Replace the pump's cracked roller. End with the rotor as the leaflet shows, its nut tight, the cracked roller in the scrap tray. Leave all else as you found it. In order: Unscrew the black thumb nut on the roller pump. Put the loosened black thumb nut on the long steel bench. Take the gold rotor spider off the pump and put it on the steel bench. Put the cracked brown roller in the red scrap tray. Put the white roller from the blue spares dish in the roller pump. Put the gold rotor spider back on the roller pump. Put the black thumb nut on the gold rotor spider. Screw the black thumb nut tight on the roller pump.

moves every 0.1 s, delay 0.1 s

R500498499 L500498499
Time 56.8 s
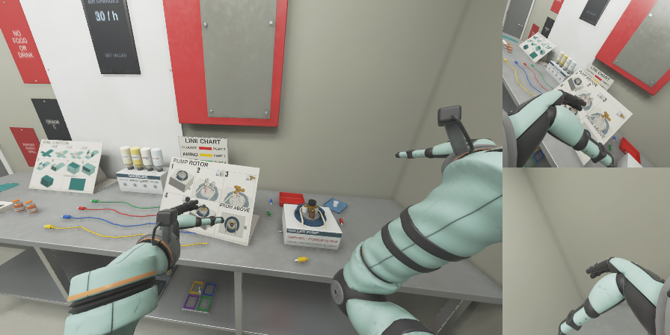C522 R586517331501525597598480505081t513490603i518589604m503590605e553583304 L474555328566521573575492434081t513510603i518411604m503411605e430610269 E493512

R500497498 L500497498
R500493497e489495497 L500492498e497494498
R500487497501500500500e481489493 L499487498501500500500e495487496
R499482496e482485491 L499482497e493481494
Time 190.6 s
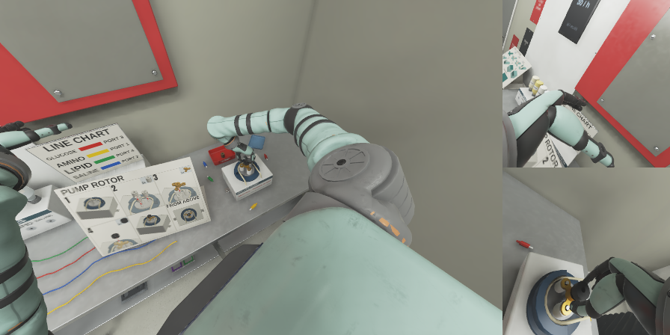C552 R492639372500600499600500494021t513516604i513563605m505537562e535571353 L400548314507521597600492494081t513510603i518411604m503411605e407597228 E455552

hold
hold
R500499498500503500500t500501500
R500499498500506500500t500505500i500496500
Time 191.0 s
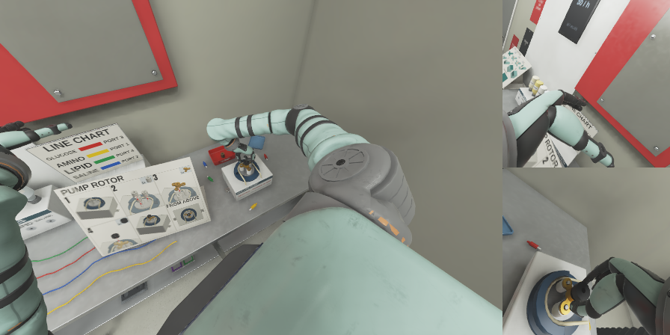C552 R492639372499600499600501497021t513516604i513563605m505537562e535571353 L400548314507522597600492494081t513510603i518411604m503411605e407597228 E455552

R500498498500513500500
R500498498500522500500i500496500
R501498499500534500500t500503500
R500498499500544500500t500503499i500495499
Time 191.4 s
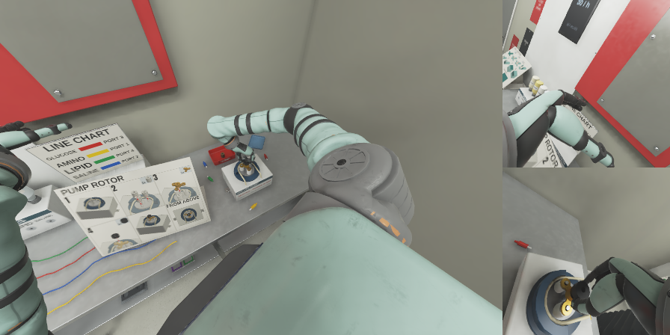C552 R492639371499600500596501471016t512520604i513560605m505537562e532569353 L400548314507522597600492494081t513510603i518411604m503411605e407597228 E455552

R500498499500549500500t502511497i501488497m500500498
R501498499500552500500t503519494i502482494m500500497
R501498499500553500500
R501498498500553500500t503519495i502482495m500500497
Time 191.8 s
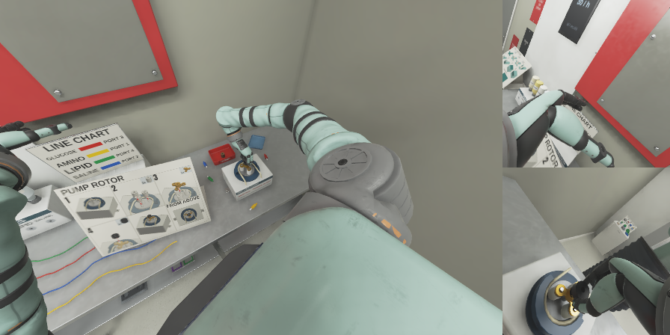C552 R492639371500600500549500413012t512522604i513557605m505537560e535568353 L400548314507522597600492494081t513510603i518411604m503411605e408597228 E455552

R501498498500554500500
R501498498500554500500i502483495m500500497
R501498498500553501500t504519494
R501498498500553501500
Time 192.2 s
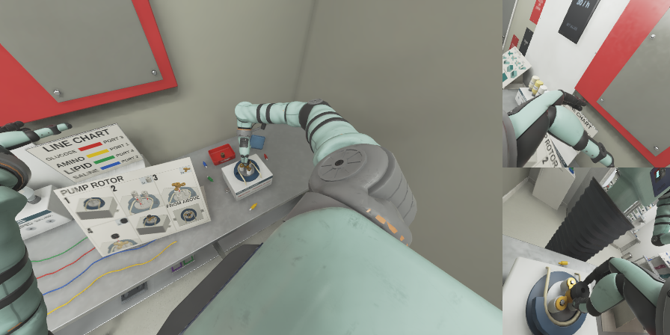C552 R492639371501600500469501405012t511522604i513556605m505537557e551567352 L400548314507522597600492494081t513510603i518411604m503411605e407597228 E455552

R501498498500553501500m500500498e543487490
R500498498501554501500
R500498497501554500500
R501499497501551500500m500501498
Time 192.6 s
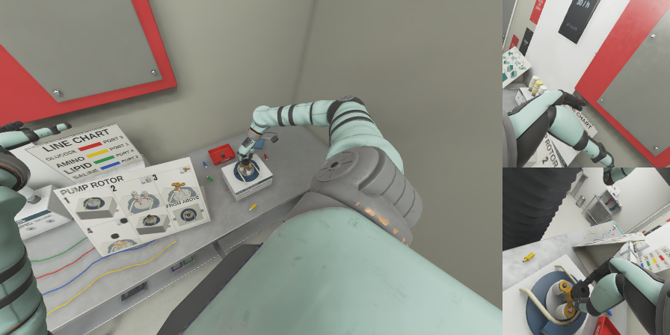C552 R492639372502600501409502458012t512522604i512556605m505537555e567560348 L400547314507522597600492494081t513510603i518411604m503411605e407597228 E455552

R500498497500541501500e509475499
R500498497500530502500
R500499497501525501500
R499498496500524500500
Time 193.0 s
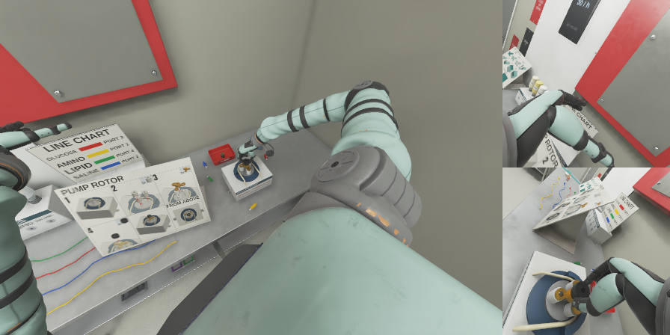C552 R492639372501600500401501515013t512522604i512557605m505538553e569551349 L399548314507522597600492494081t513510603i518411604m503411605e407597228 E455552

R499499495499528500500e512518492
R499499496500535500500e517533487
R500498497502540500500
R499498498502546500500
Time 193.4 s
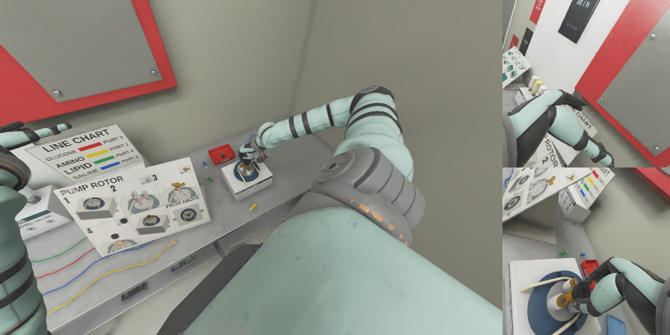C552 R492639371501600498419502559013t510522604i512557605m505538553e574560345 L400547314507522597600492494081t513510603i518411604m503411605e407597228 E455552

R499498498501552500500
R499498498501554500500
R498498498502552499500
R498498498502544499500
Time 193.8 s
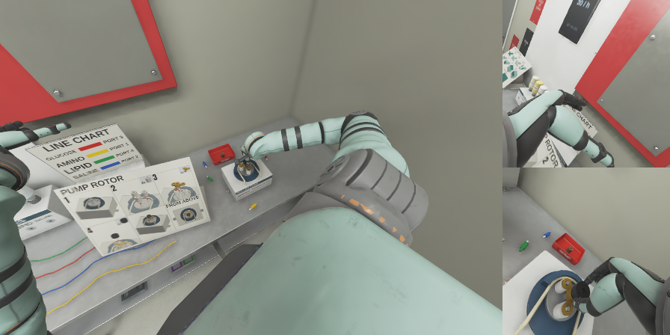C552 R492639372499600498484502599013t511522604i512557605m505538553e567576344 L399547314507522597600492494081t513510603i518411604m503411605e407597228 E455552

R499498498501534499500
R499498498500519499500
hold
Rt506519494
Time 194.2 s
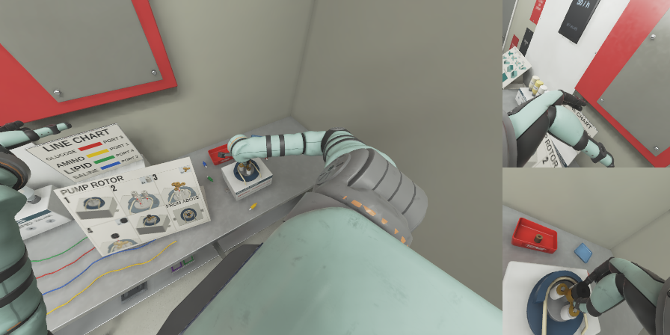C552 R492639372499600499525501597013t511522604i512557605m505538553e560583343 L400547314507522597600492494081t513510603i518411604m503411605e407597228 E455552

hold
R499498498501499499500t505514496i502487496
R499498498500493499500t501505499i501496499
R499498499500486499500t499500500i500501500
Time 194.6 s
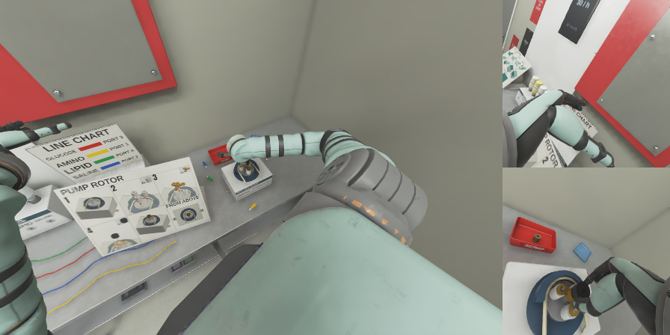C552 R492639372500600500524500597013t511522604i512557605m505538553e561583343 L399547314507522597600492494081t513510603i518411604m503411605e407597228 E455552

R499498499500475500500t499499500i500501500e516482502
R499498499500465500500t499498500i500501500
R500498498500456500500t500498500i500502500
R501498498500451500500t499497500i500503500
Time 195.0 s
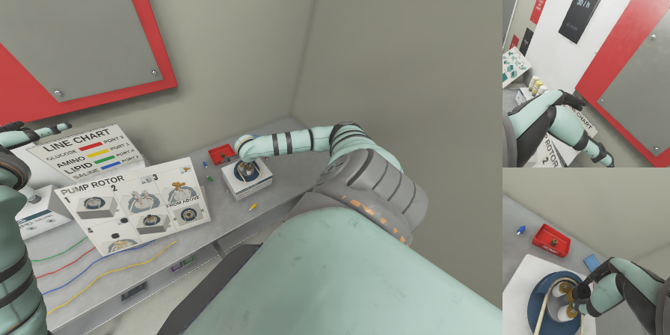C552 R492639372501600499481501598017t511519604i512560605m505538553e570573344 L400548314507522597600492494081t513510603i518411604m503411605e407597228 E455552

R502498498500449500500t499497499i500502500
R501498498499449501500t500497500m500499502
R501498499499457501500t501498500m500499505e501467507
R500497499500467501500t502499500
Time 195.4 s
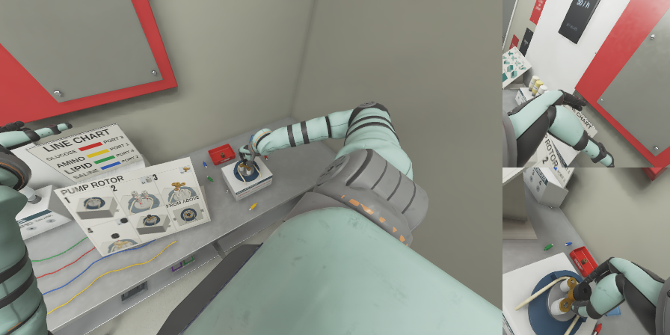C552 R492639371501600499419501559021t510516604i512562605m505537554e574559345 L400548314507522597600492494081t513510603i518411604m503411605e407597228 E455552

R500497499500471500500t502500500i501501500m500500505e487473511
R500497499500472500500m500500505
R501497500500474500500e491496505
R500498500500474500500
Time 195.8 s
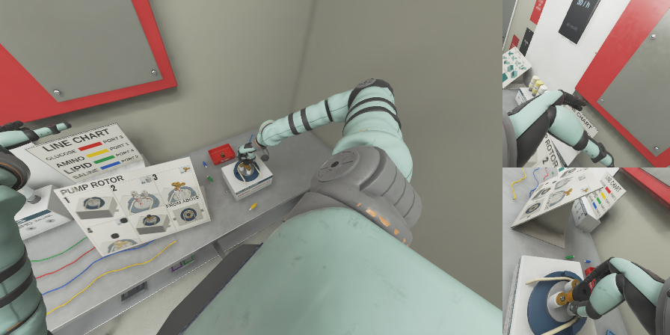C552 R492639372502600501402501519022t512516604i513563605m505537560e570551348 L399547314507522597600492494081t513510603i518411604m503411605e407597228 E455552

R500498498499474501500m500500501
R500498497499469501500
R500498498500459500500
R499498498500452500500
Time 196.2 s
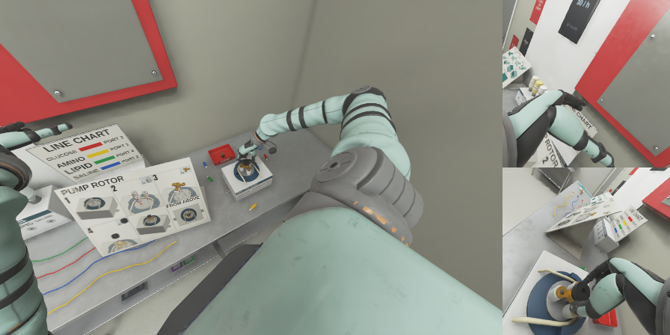C552 R492639372501600500403501474022t512516604i513563605m505537562e567560349 L400548314507522597600492494081t513510603i518411604m503411605e407597228 E455552

R499498498500449500500
R499498499500449500500
R499498499500449499500
R500498498501448499500
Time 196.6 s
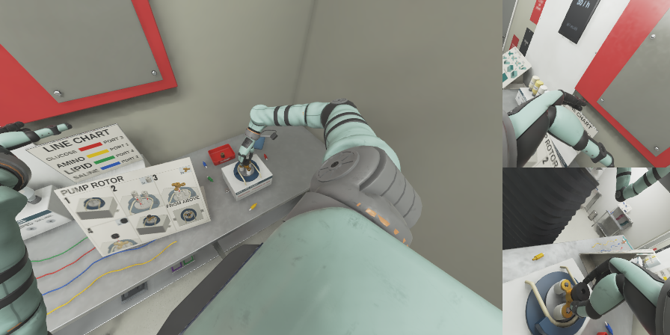C552 R492639371499600500449499414022t512516604i513563605m505537562e552568352 L399548314507522597600492494081t513510603i518411604m503411605e407597228 E455552

R501498498501449499500
R500498499501449498500
R500498499502449498500e466499503
R500498499502449499500
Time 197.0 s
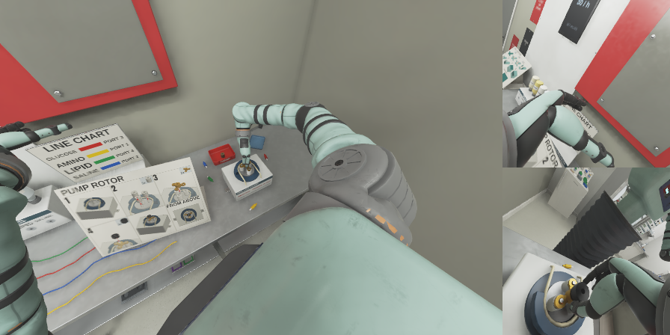C552 R492639371498600499525500403022t512516604i513563605m505537562e537569353 L400548314507522597600492494081t513510603i518411604m503411605e407597228 E455552

R500498499501448499500
R500498499501449499500e488498500
R500498499502449499500
R501498499502453499500
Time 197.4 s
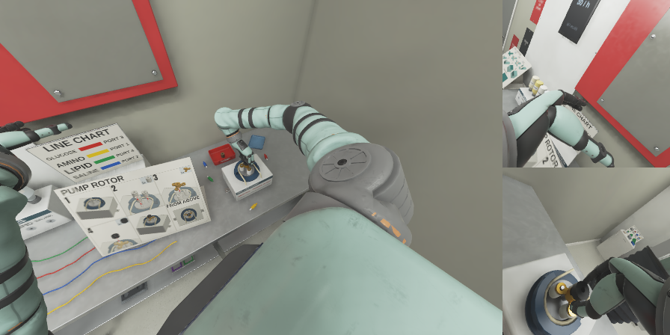C552 R493639371499600499586501449022t512516604i513563605m505537562e532569353 L400548314507522597600492494081t513510603i518411604m503411605e407597228 E455552

R500498499501461499500
R500498498501473500500
R500498499501488500500
hold
